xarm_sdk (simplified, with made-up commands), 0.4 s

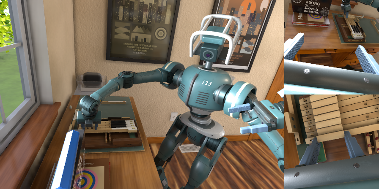R 583 -277 93, -21 -40 -89, -88 47 -1, 51. L 299 291 357, 59 -70 -41, -74 -67 9, 110. Base. Camera 919 441 631, -64 -67 -39, -75 65 11
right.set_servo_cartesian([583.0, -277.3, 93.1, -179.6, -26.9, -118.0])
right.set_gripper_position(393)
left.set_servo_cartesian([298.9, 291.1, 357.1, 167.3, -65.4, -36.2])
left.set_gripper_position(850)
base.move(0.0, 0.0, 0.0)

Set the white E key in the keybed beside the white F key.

right.set_servo_cartesian([583.1, -276.4, 79.4, -179.7, -26.9, -117.8])
right.set_gripper_position(308)
left.set_servo_cartesian([298.9, 291.2, 357.1, 167.3, -65.4, -36.1])
base.move(-0.1, -0.1, 0.0)
